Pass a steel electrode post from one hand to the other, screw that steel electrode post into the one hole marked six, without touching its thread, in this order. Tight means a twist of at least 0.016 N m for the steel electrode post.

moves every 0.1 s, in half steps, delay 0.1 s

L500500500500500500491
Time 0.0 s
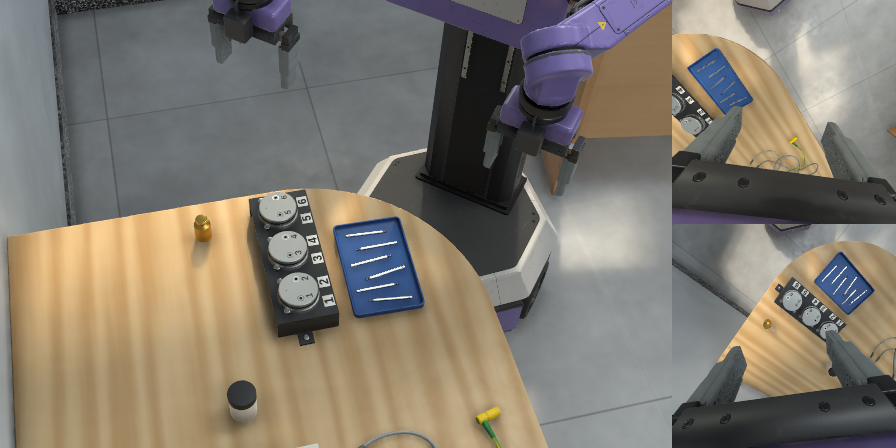C553 R476742502500600500588500452094e497706581 L570758468500600500588500452094e632701525

R500500500500474500500 L495506503500504500500
R500500500500434500500 L483514506500508500492
R500500500500398500500 L461532512500516500500
R500500500500384500500 L437554517500522500491
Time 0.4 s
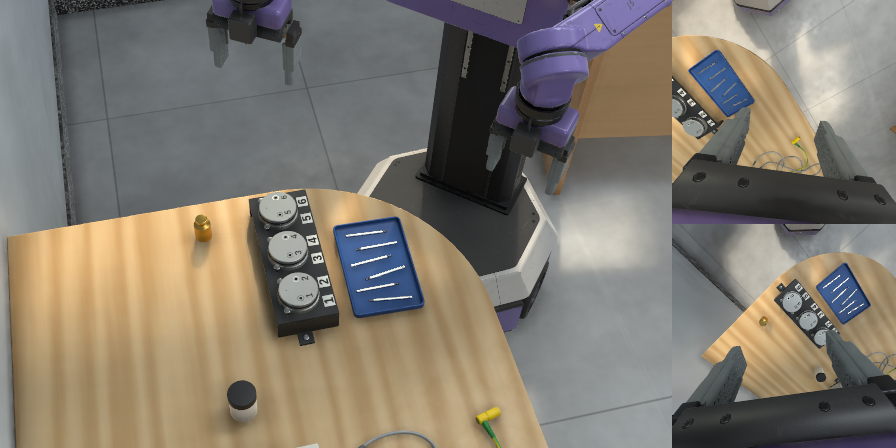C553 R476742502500600500597500475094e496706581 L568760469500600500586500449077e631701524

R498500501500382500500 L421572521500528500500
R498500501500382500500 L415578521500530500491
R500500500500380500500 L416580523500530500500
R500500500500380500500 L416580523498530501491e444534472
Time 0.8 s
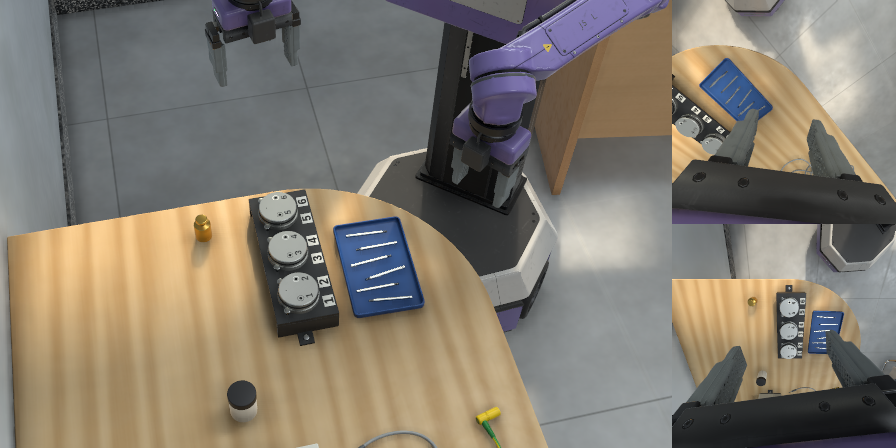C553 R476742502500600500588500548094e494707582 L554772472501600500576500435059e623704521

R500500500500380500500 L418582524499530503500
R500500500500382500500 L419582522499530503491
R500500500500382500500 L421586521501530502500
R500498500498382501500 L421588521501530502491
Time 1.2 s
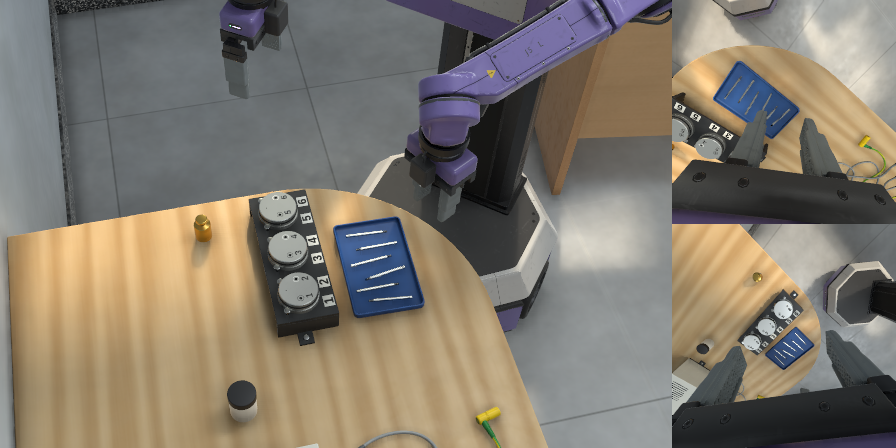C553 R476742502500600500531500595094e492708582 L539787476500600500562500422041e612711516

R500498500498380501500 L427592520498530501500
R500500500500380500500e502502499 L432594520498530501500
R501500502501382502500 L443594516499530503500
R500500500500382500500 L457590512499530503500
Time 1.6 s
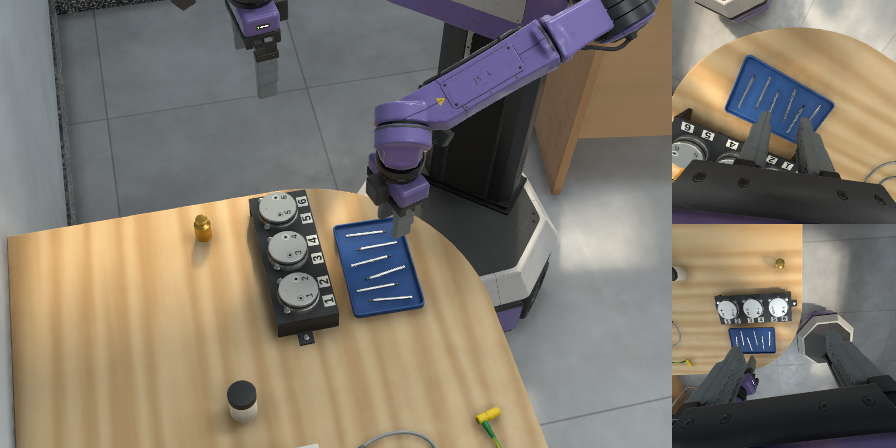C553 R476742502500600500457500590094e491708582 L526804480501600500546500411032e599720513

R502498499500382500500 L472572507499526503500
R502500499500382500500 L484552503498520501500e486536489
R501500502500408500500 L494530501498514501500
R501500502500448500500
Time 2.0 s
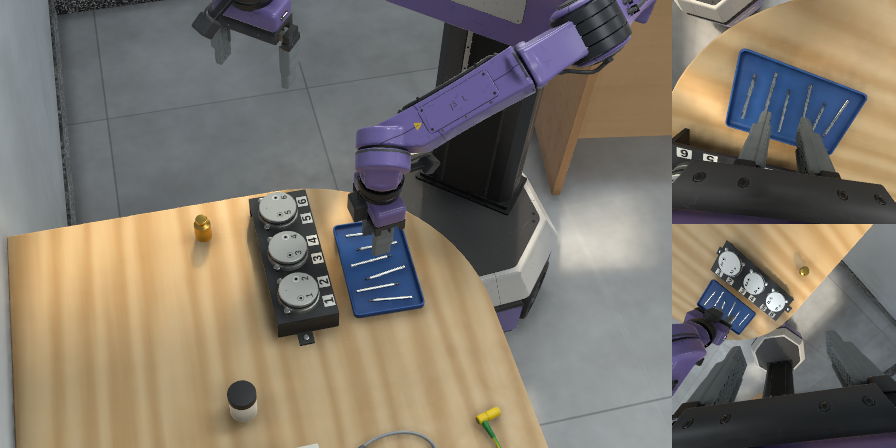C553 R476742502500600500407500537094e491709582 L521817481500600500532500405032e593729511

R501500502500482500500
hold
R500498500
hold
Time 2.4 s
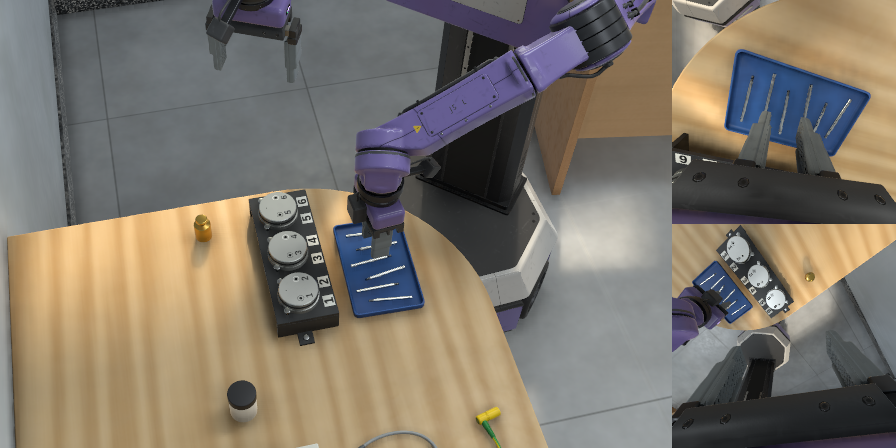C553 R476742502500600500403500523094e490709582 L521818481500600500530500405032e593731511

hold
R500500500 L500500500500500500488
L500504500
L500510500
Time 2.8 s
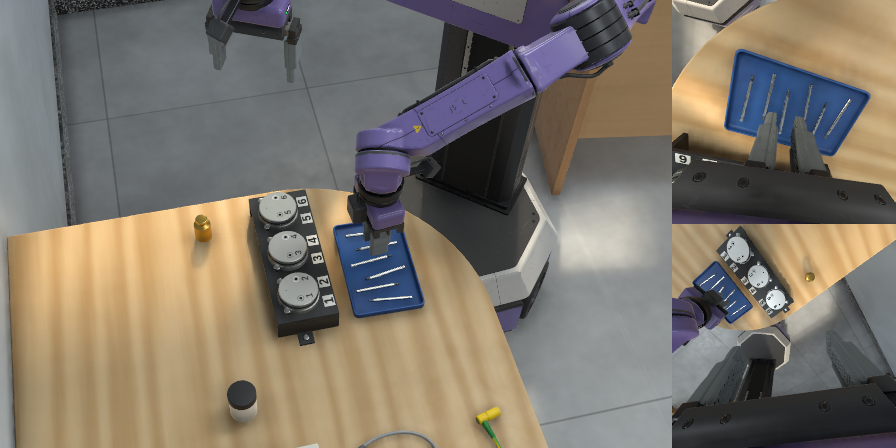C553 R476742502500600500403500523094e490709582 L521818481500600500530500405020e593730511

L500520500
L502528499
L502534499
L500536500500500500497
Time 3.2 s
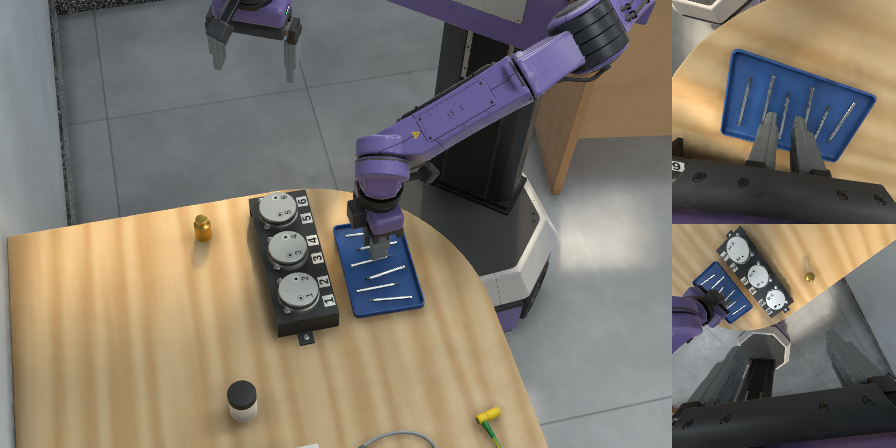C553 R476742502500600500403500523094e490709582 L521822481500600500530500405020e592732510

L500534500
L500528500
L500520500
L500514500
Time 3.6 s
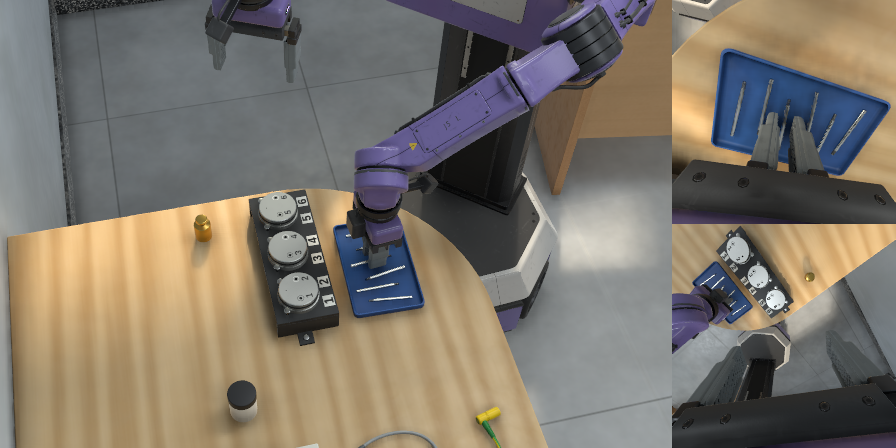C553 R476742502500600500403500523094e490709582 L521827481500600500530500405017e591735510

hold
hold
hold
L500500500500500500483
hold
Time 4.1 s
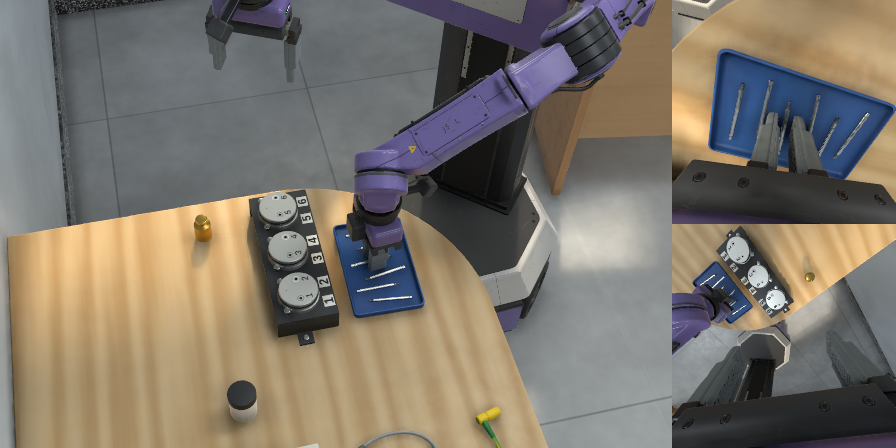C553 R476742502500600500403500523094e490709582 L521829481500600500530500405017e591736510

hold
hold
hold
hold
R504506503498500496492 L500492500
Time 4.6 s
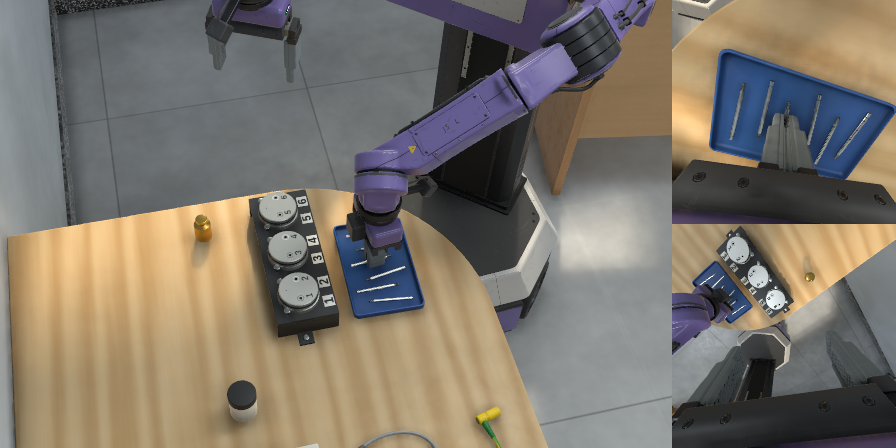C553 R476742502500600500403500523094e490709582 L521829481500600500530500405004e591736510

R507514505497500490484 L500480500501500502500
R512528510497500484500 L499458503501504506500
R516540514495500480492 L496442506500508513500
R521548516494500478500 L493430508500514522500
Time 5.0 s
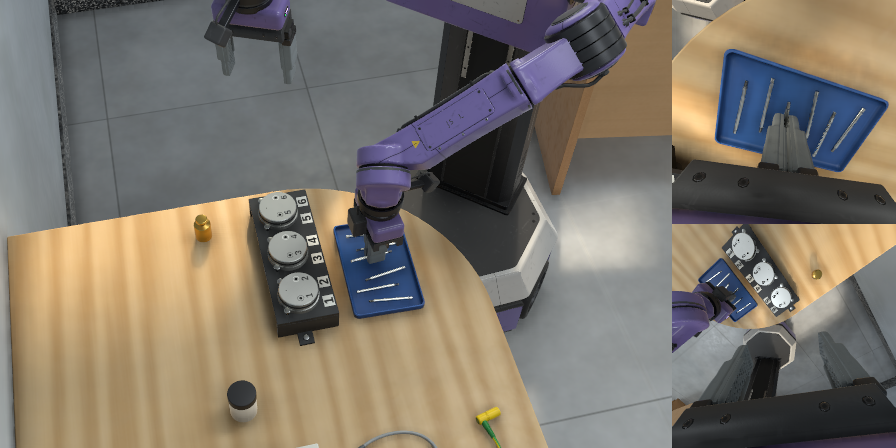C553 R478745503507600499403507523070e487708584 L521824481498600500529501404004e592734510

R524548517493500477492 L492428511499516530500e567462487
R526548516495500476500 L491428513501518533500
R527548514494500474492 L491428518499520534500
R528548513494500474500 L491430522499520534500
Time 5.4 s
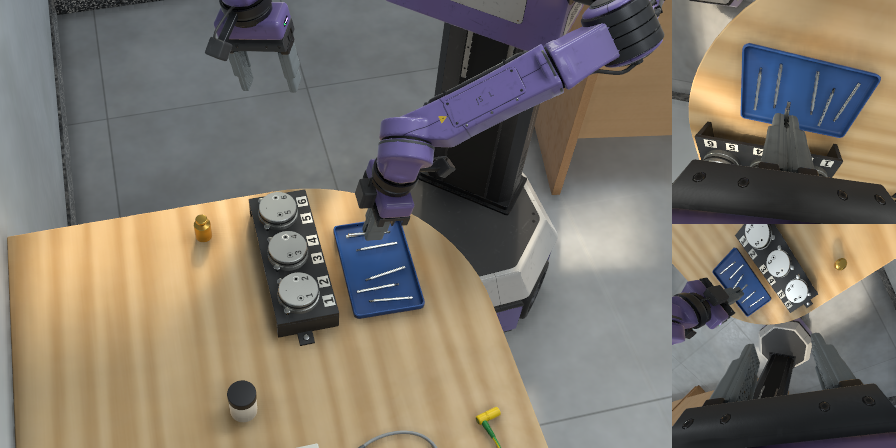C553 R482754506521598495405521523054e478709592 L519811483480598500519504402004e603727508

R528548511495500476492 L489430528499520534500
R529548510493500477500 L487434533501520535500
R530548507493500477492e466522521 L485436538501522535500
R532546507495500476500 L486440545500520536500
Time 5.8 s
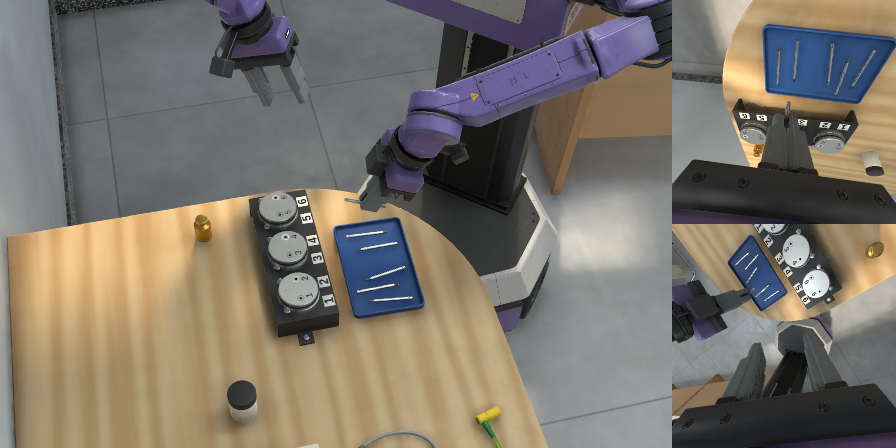C553 R487763508535593491409537522038e469713596 L517798488459591503505506400004e616723507

R531546505495500476492 L482446551499520534500
R533544504495500476500 L477454558499520534500e546518489
R532544502493500477500 L472466561499520534500e536526487
R532538498493500477500 L467484556501520535500e525536483
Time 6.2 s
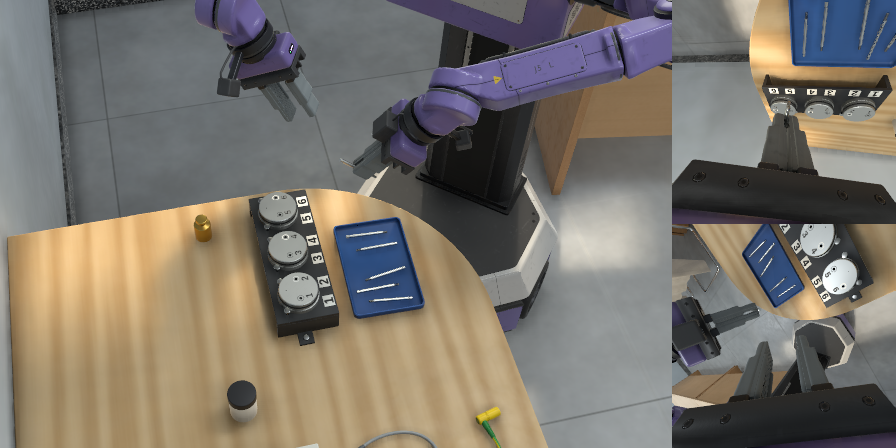C553 R493771509549586488416550520030e464718599 L514789498441580509491504400004e626723506

R531534496493500477500 L466498548501520535500e513544480
R524524495495500480500 L471506532501518529500e508548480
R516516497497500484500 L477506518500512522500
L487504506500506513500
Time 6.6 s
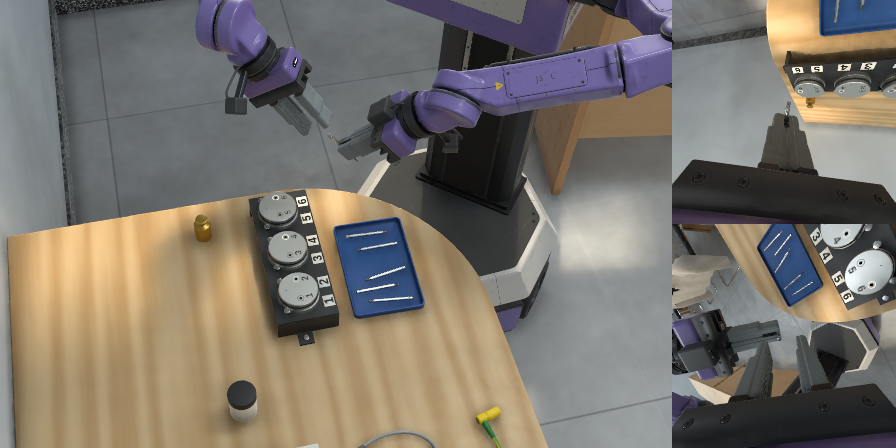C553 R498777508560579485424562518030e460724600 L508788506428567516479501402004e629730503

hold
hold
hold
R510514497500500500497
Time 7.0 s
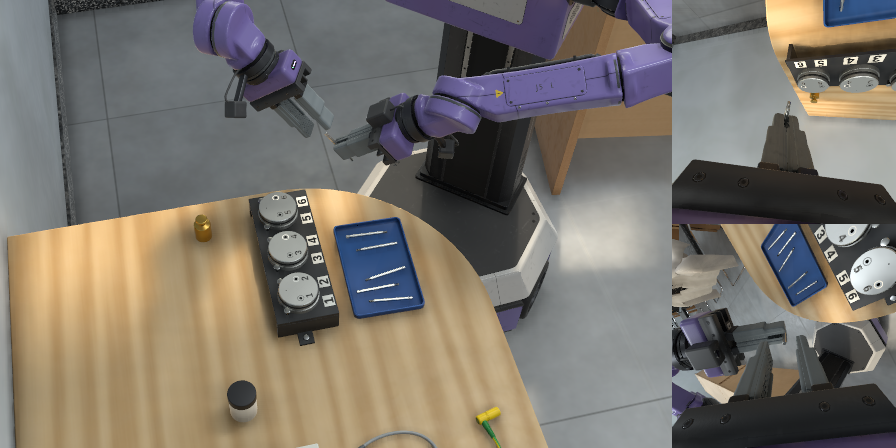C553 R499778508562577485425564518030e459726600 L507788506425564518477500403004e629734501

R520526495500500500486
R526532494
R523528493
R513518496
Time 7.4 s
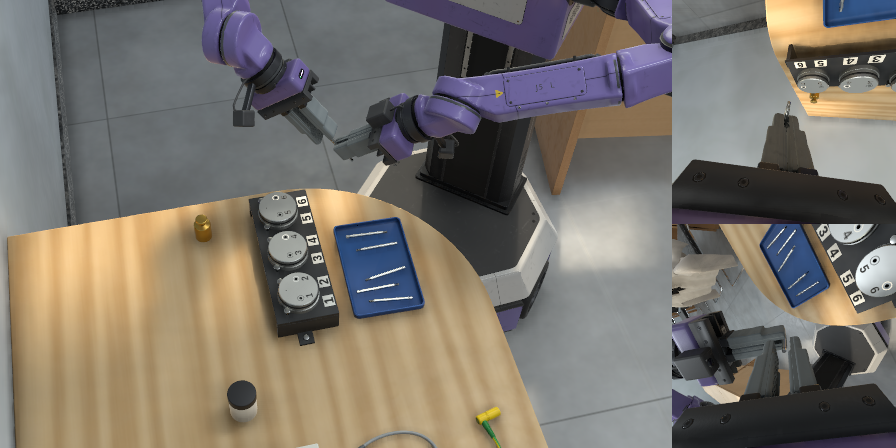C553 R502782507562577485425564518016e459727598 L507788506425564518477500403004e629734502

R506508499 L501500502
hold
R500500500500500500484
hold
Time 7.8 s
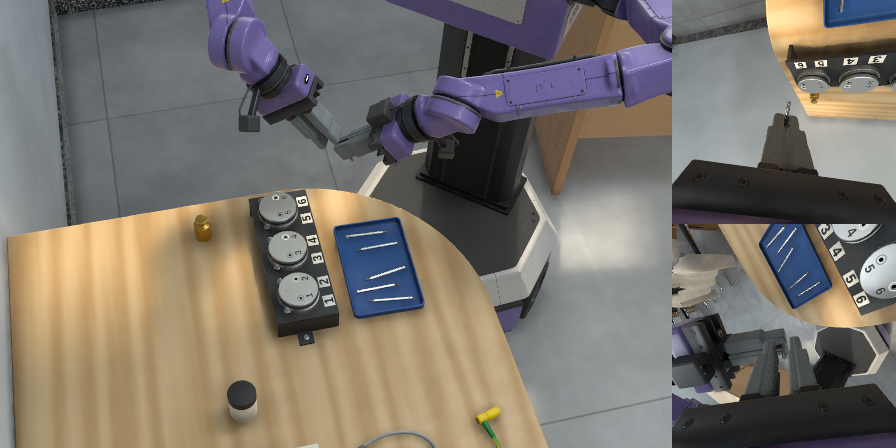C553 R503784507562577485425564518016e459728597 L507789506425564518477500403004e629733502

R500500500
hold
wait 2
L500500500500502500521
hold
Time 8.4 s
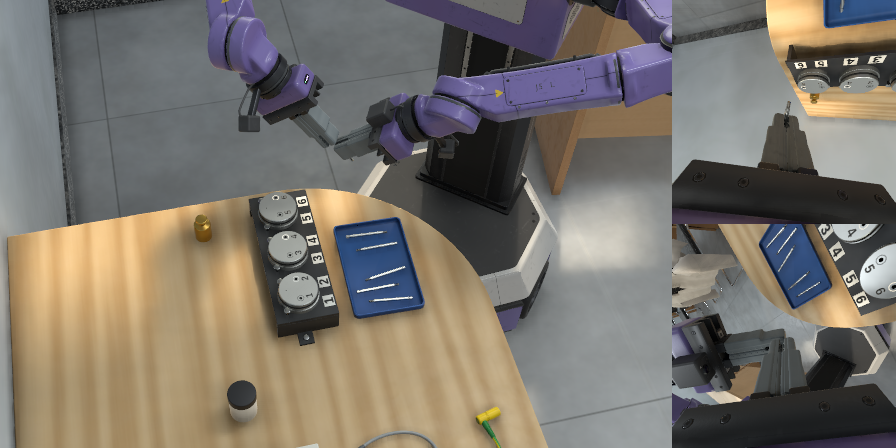C553 R503784507562577485425564518004e459728597 L507789506426564518477500403004e629733502

hold
hold
L504496500
L510492497
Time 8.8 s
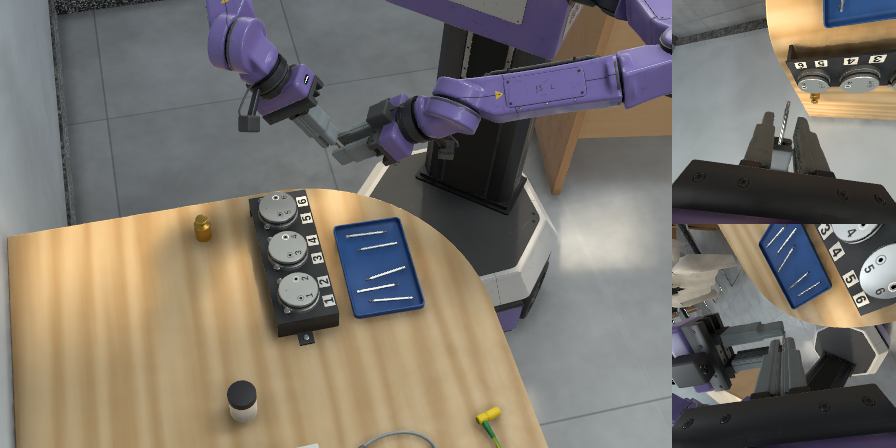C553 R503784507562577485425564518004e459728597 L507789506426564518476500403025e629734501

R497500499499498503500 L520482495
R490502498500494509500 L534472492
R478504495500486518500 L544462490
R463508493500480527500 L548458490
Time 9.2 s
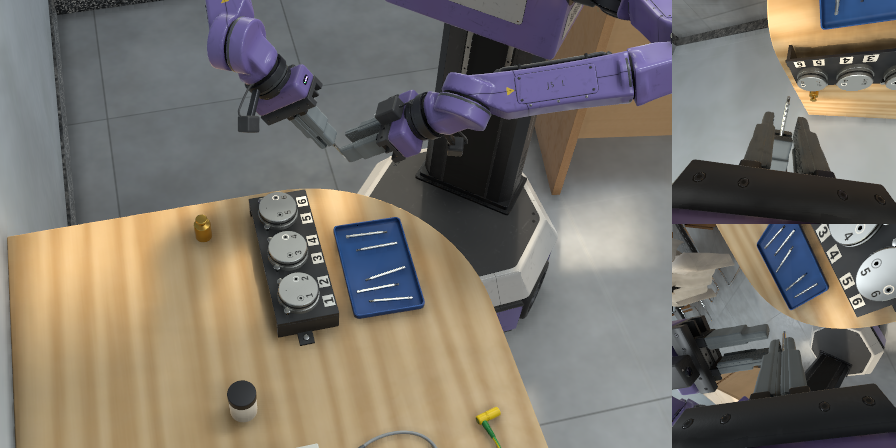C553 R502784507560579486423562516004e459727597 L511785505426564518477500403025e633733502

R454512491499476534500 L546460489
R446516490499474538500 L542464491500500500500
R446518489499474538500 L533470491
R446520489499474538500 L524478495
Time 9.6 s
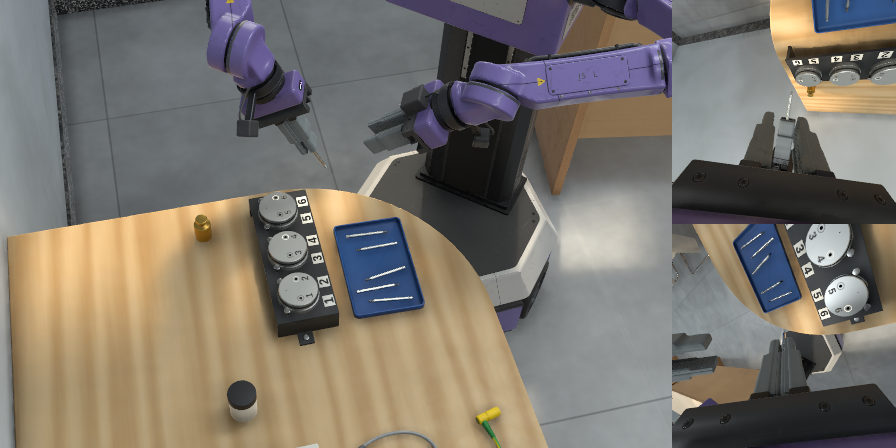C553 R492787505542591494409542501004e465724591 L520777503425564518477500403025e644732504

R450526489499474538500 L512488497
R454532491501474538500
R461536492501474538500 L500498500
R469536495499474538500
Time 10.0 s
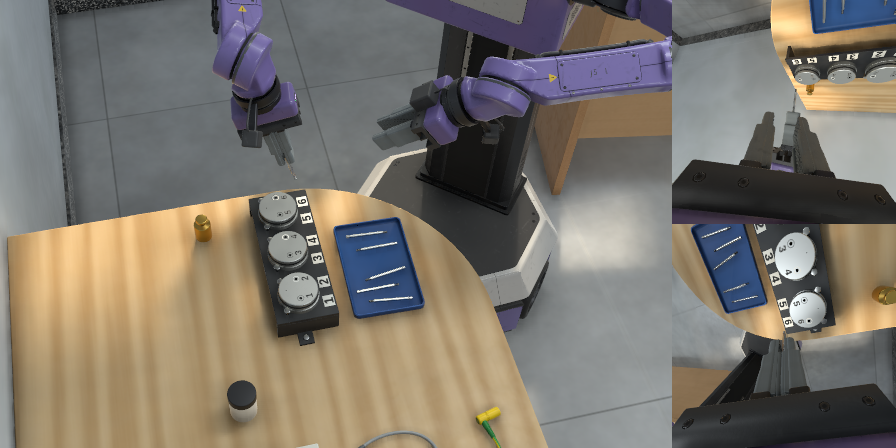C553 R484792503520598500403520485004e470723586 L521776503426564518477500403025e645732505

R479530497499476534500
R488522499498480528500
R493512499500488518500
R497506499 L500500500
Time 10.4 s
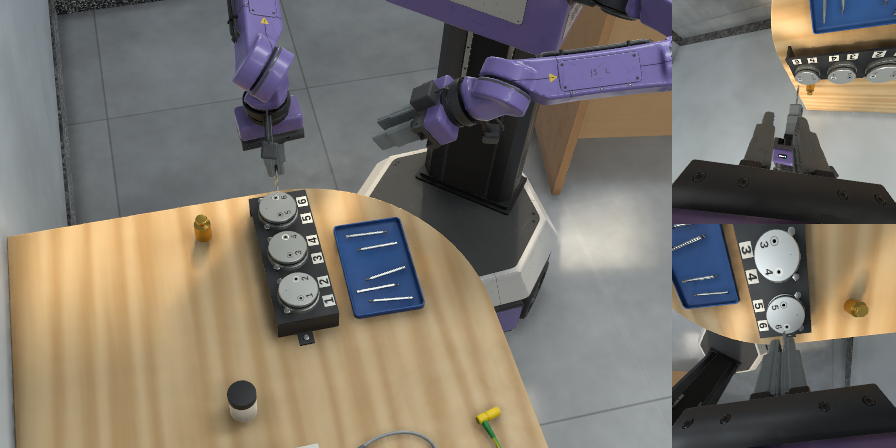C553 R481797502502600500404502472004e474721584 L522776503426564518477500403025e645732505

R498502501500498504500
hold
hold
hold
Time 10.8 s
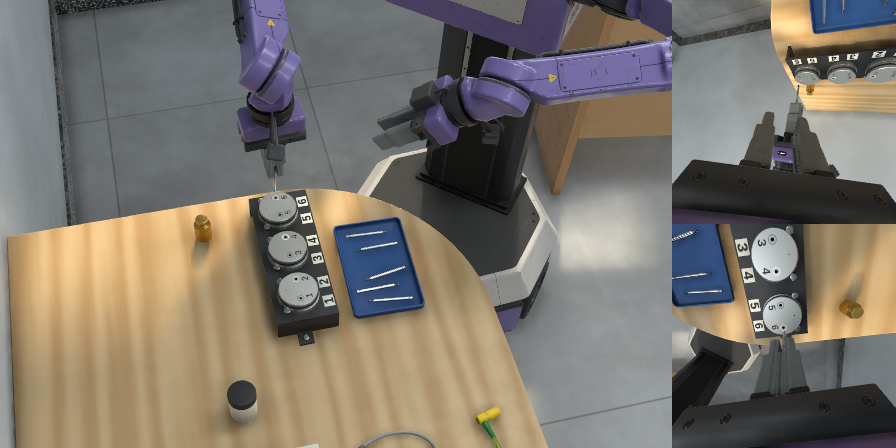C553 R480797503500600500404500472004e474721584 L522776503426564518477500403025e645732505

R502502499
R502504499
R502508499
R502510499
R502512499
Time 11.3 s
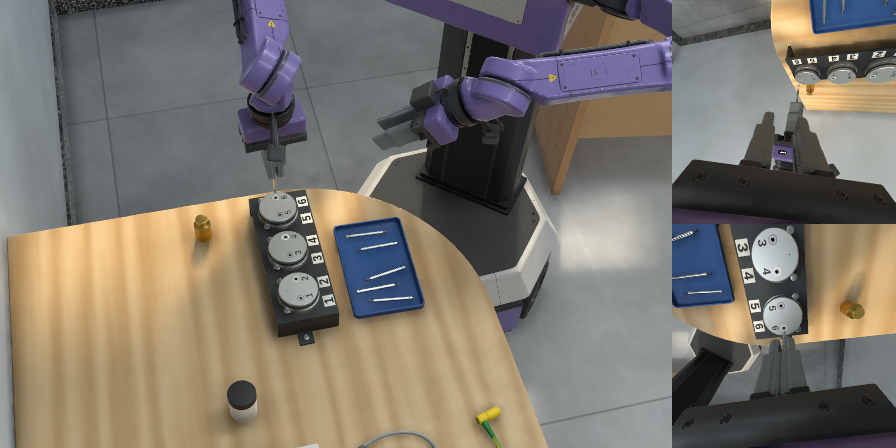C553 R481798502500600500404500472004e474721583 L522776503426564518477500403025e645732505

R500512500
R500512500
R500510500
R500508500
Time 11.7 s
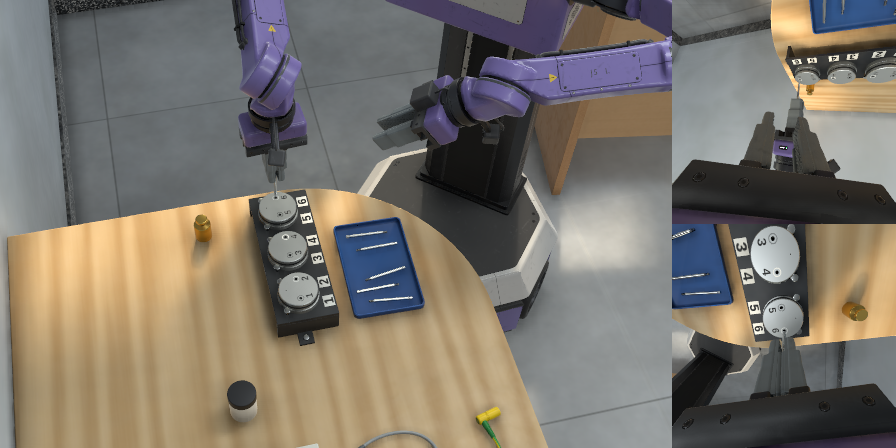C553 R481800502500600500404500472004e474722583 L522776503426564518477500403025e645732505

R500506500
hold
hold
R500502500500546500500e508492498
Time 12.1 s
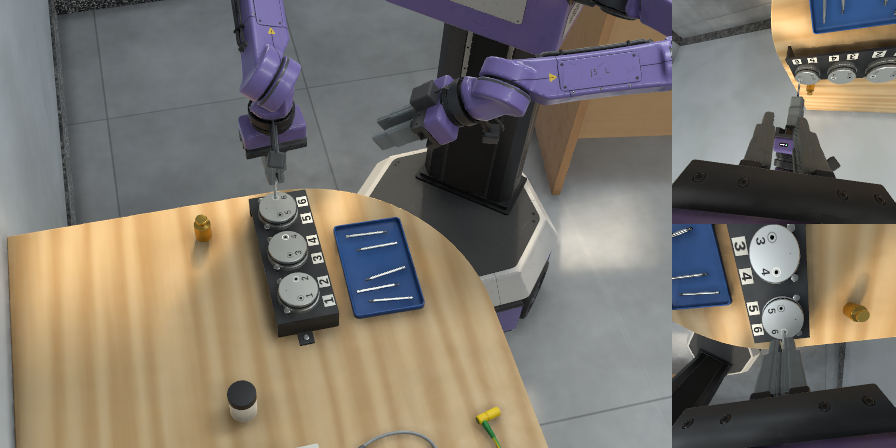C553 R481801502500600500404500472004e474722583 L522776503426564518477500403025e645732505

R500502500500592500500
R500502500500622500500
R500502500502628499500
R500502500502628499500e517488494
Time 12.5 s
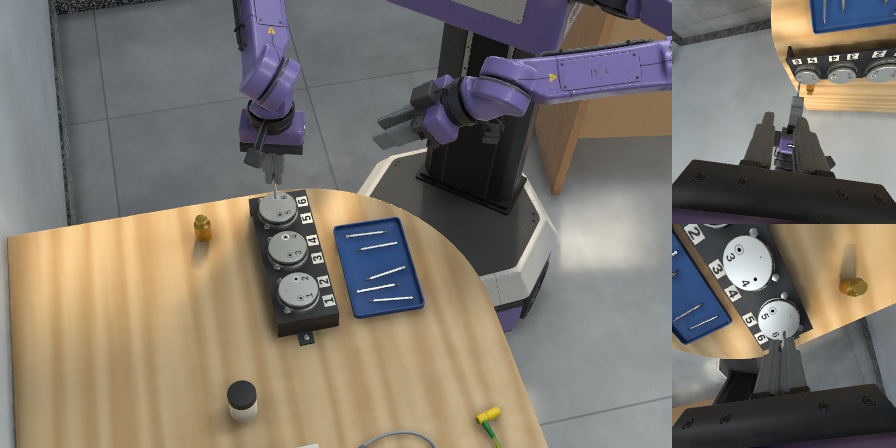C553 R481801502500600500401500516004e475721582 L522776503426564518477500403025e645732505

R500502500500630500500
R502502499500628500500
R502502499500628500500
R500502500500628500500
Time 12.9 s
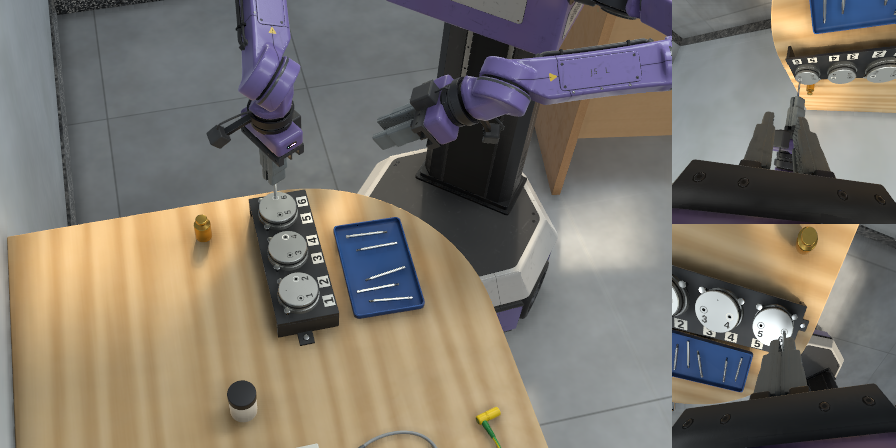C553 R480801502500600500444500583004e478719582 L522776503426564518477500403025e645732505

R502502499500630500500e522486494
R502502499500630500500
R502502499500630500500
R502502499500628500500
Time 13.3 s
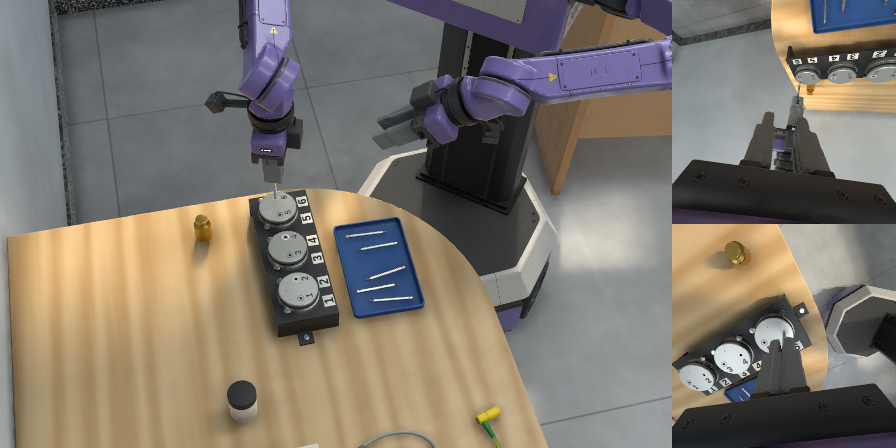C553 R480801503500600500532500595004e482716581 L522776503426564518477500403025e645732505

R502502499500628500500e528486493
R502502499500628500500
R501502497500622500500
R501502497500584500500
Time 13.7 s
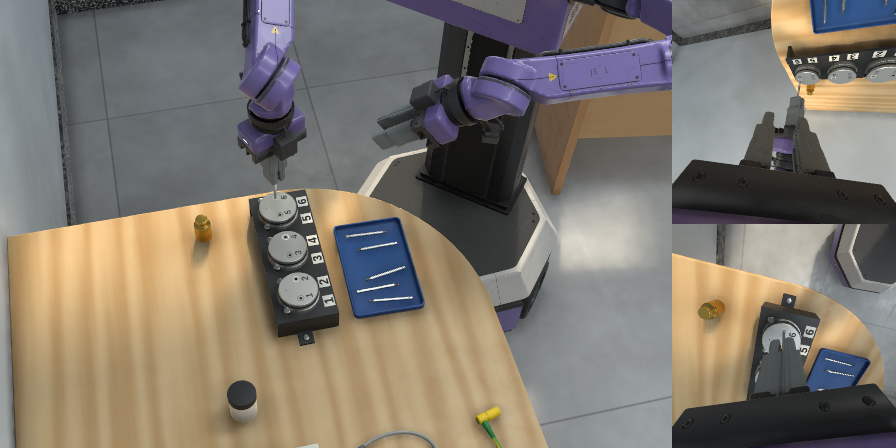C553 R481801503500600500586500551004e485714580 L522776503426564518477500403025e645732505

hold
R499502498500510500500
hold
hold
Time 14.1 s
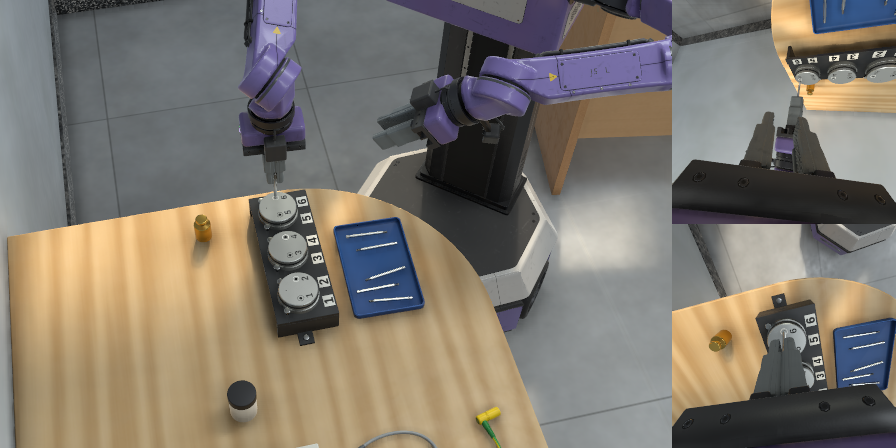C553 R481801503500600500599500515004e488713579 L522776503426564518477500403025e645732505

R500500500500500500500
hold
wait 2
R499500498500500500510
R499500498500500500509
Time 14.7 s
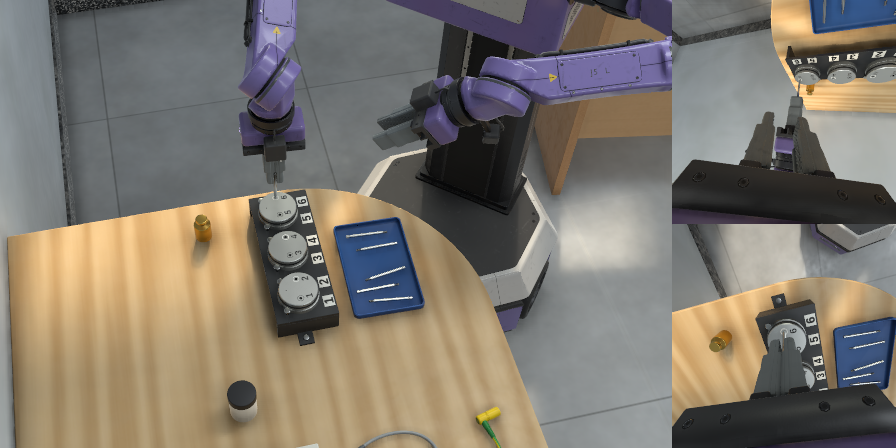C553 R481801503500600500599500515004e488713580 L522776503426564518477500403025e645732505

hold
hold
R501500502500496500500
R501502502500462500500
R502502499500418500500
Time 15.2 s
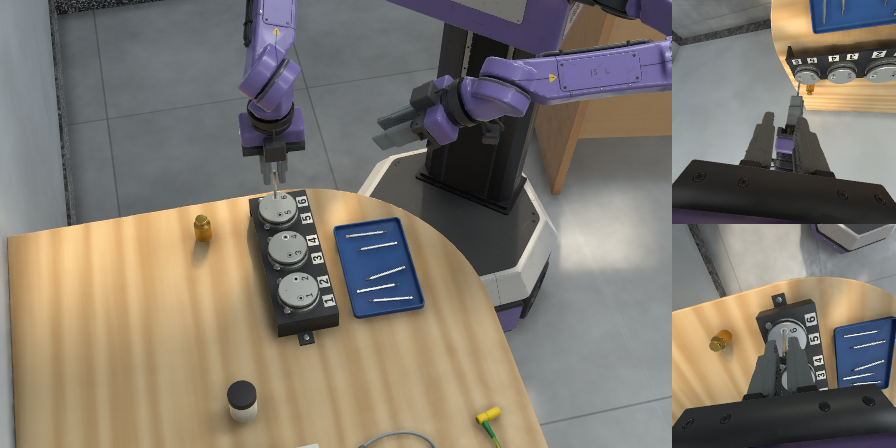C553 R480801502500600500599500515013e488713579 L522776503426564518477500403025e645732505

R500504500500384500500
R499504498500374500500
R500504500500372500500
R500504500500372500500e481514502
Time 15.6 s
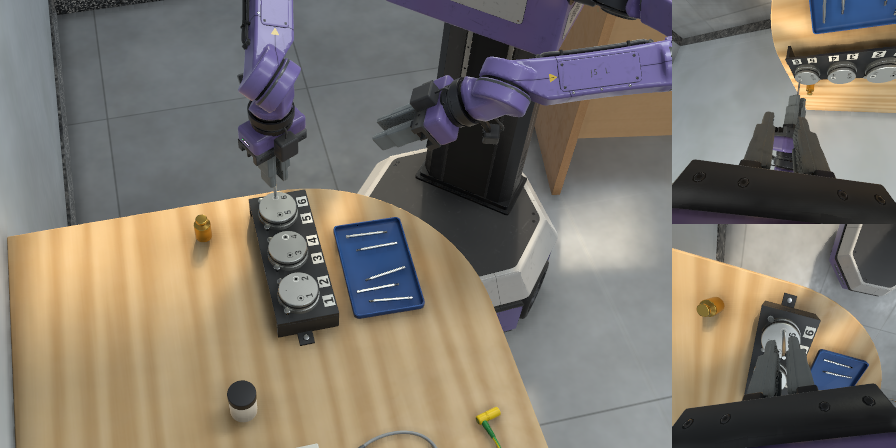C553 R481802502500600500572500569013e483715580 L522776503426564518477500403025e645732505

R501504502500370500500
R500504500500370500500
R500502500500372500500
R500504500500372500500
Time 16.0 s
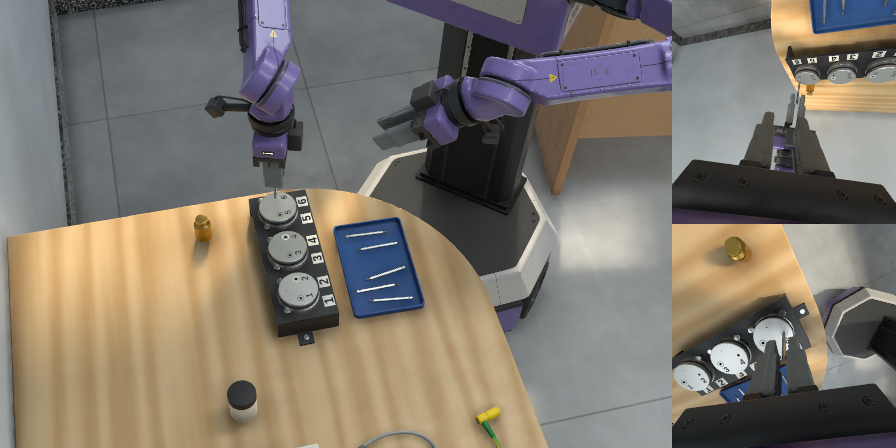C553 R481803502500600500498500600013e479718581 L522776503426564518477500403025e645732505

R500504500500372500500
R500504500500370500500e487510502
R500504500500372500500
R500504500498372501500
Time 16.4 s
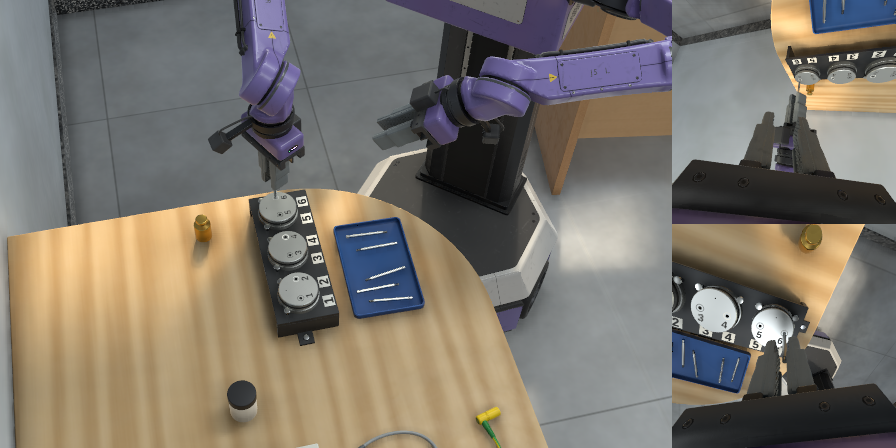C553 R481803502500600500426500568013e476721582 L522776503426564518477500403025e645732505

R500504500499372498500
R498504501500370500500
R500504500500370500500
R500502500500372500500e494508501
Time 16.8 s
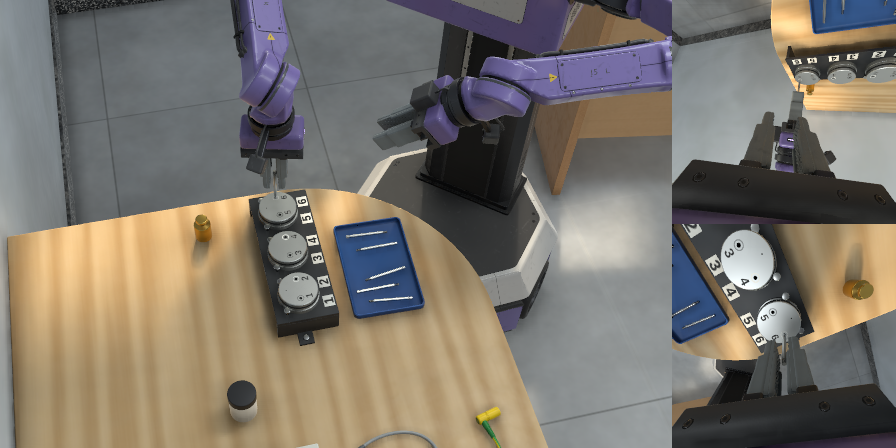C553 R480804502500600500402500482013e473724582 L522776503426564518477500403025e645732505

R502502499500372500500
R500502500500372500500
R501504502500372500500
R501504502500372500500
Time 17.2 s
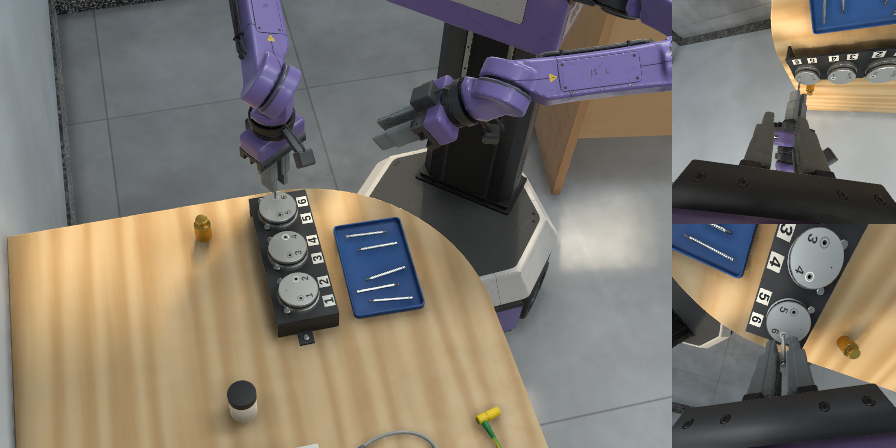C553 R481805502500600500445500416013e471725582 L522776503426564518477500403025e645732505

R500504500500372500500
R500504500500370500500e497506499
R500504500500370500500
R500504500500374500500
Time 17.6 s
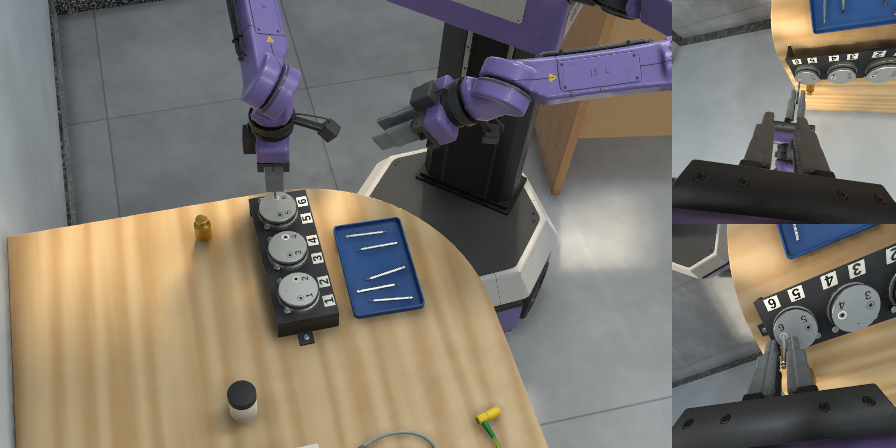C553 R481805502500600500513500401013e470727583 L522776503426564518477500403025e645732505

R500502500500408500500
R500500500500452500500
hold
R501500502502498499487
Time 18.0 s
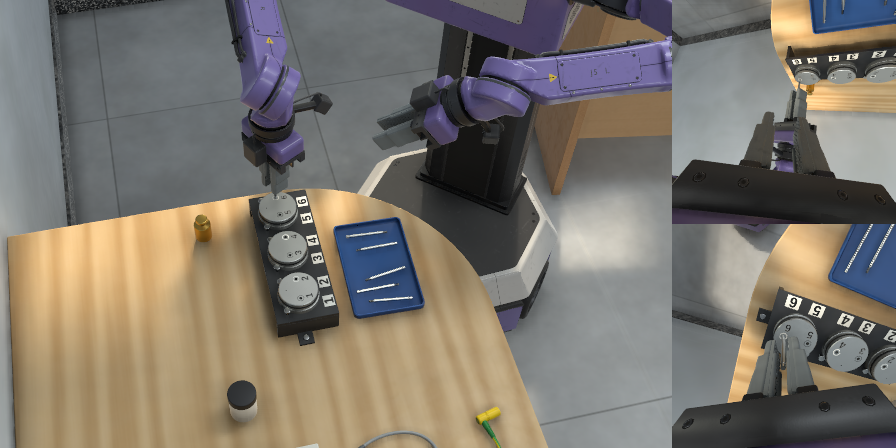C553 R481806502500600499568500427013e470728583 L522776503426564518477500403025e645732505

hold
hold
R500500500500502500500
R500500500500504500500
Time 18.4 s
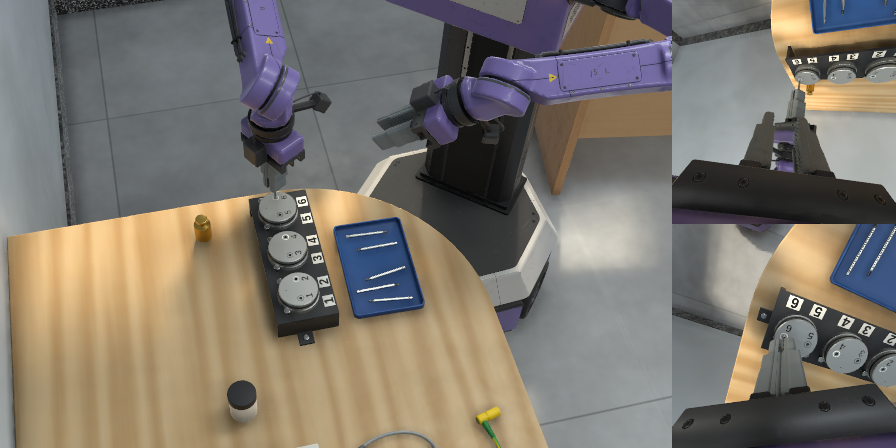C553 R481806503500600500569500427004e470728583 L522776503426564518477500403025e645732505

R500500500500538500500
R500500500500582500500
R500500500500618500500
R500500500500630500500e508490498
